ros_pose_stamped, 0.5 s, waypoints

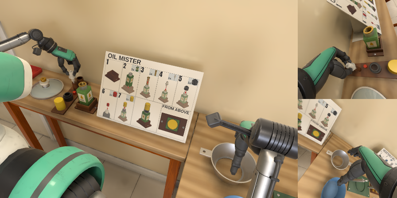R 353 -510 246, 0 0 -100, 100 0 0, 96, tips 15 -12 123, 21 106 124, 4 106 125, -13 107 122, -28 104 102. L 560 266 119, 0 0 -100, -58 81 0, 15, tips 15 -29 124, 24 -59 126, 6 -59 125, -10 -41 62, -21 -40 56. Base. Camera -27 -414 705, 67 30 -68, 43 -90 3
right_pose: {position: {x: 0.3526, y: -0.5099, z: 0.2456}, orientation: {x: -0.707, y: -0.707, z: 0.000, w: 0.000}}
right_gripper: {position: 0.0960}
right_thumb: {thumb_x: 0.0149, thumb_y: -0.0120, thumb_z: 0.1231}
right_index: {index_x: 0.0211, index_y: 0.1056, index_z: 0.1242}
right_middle: {middle_x: 0.0039, middle_y: 0.1063, middle_z: 0.1253}
right_ring: {ring_x: -0.0126, ring_y: 0.1067, ring_z: 0.1216}
right_little: {little_x: -0.0282, little_y: 0.1043, little_z: 0.1022}
left_pose: {position: {x: 0.5599, y: 0.2659, z: 0.1187}, orientation: {x: 0.307, y: -0.952, z: 0.002, w: 0.000}}
left_gripper: {position: 0.0150}
left_thumb: {thumb_x: 0.0153, thumb_y: -0.0292, thumb_z: 0.1241}
left_index: {index_x: 0.0238, index_y: -0.0590, index_z: 0.1257}
left_middle: {middle_x: 0.0060, middle_y: -0.0595, middle_z: 0.1255}
left_ring: {ring_x: -0.0096, ring_y: -0.0406, ring_z: 0.0625}
left_little: {little_x: -0.0208, little_y: -0.0397, little_z: 0.0559}
base: {forward: 0.0000, left: 0.0000, turn_left: 0.000}

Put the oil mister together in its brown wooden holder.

right_pose: {position: {x: 0.3525, y: -0.5102, z: 0.2455}, orientation: {x: -0.707, y: -0.707, z: 0.000, w: 0.000}}
left_pose: {position: {x: 0.5591, y: 0.2654, z: 0.1372}, orientation: {x: 0.307, y: -0.952, z: 0.002, w: 0.001}}
left_gripper: {position: 0.0005}
left_thumb: {thumb_x: 0.0162, thumb_y: -0.0398, thumb_z: 0.1223}
left_index: {index_x: 0.0228, index_y: -0.0529, index_z: 0.1236}
left_middle: {middle_x: 0.0058, middle_y: -0.0546, middle_z: 0.1234}
left_ring: {ring_x: -0.0095, ring_y: -0.0415, ring_z: 0.0570}
left_little: {little_x: -0.0211, little_y: -0.0407, little_z: 0.0519}
base: {forward: 0.0000, left: -0.0001, turn_left: 0.000}
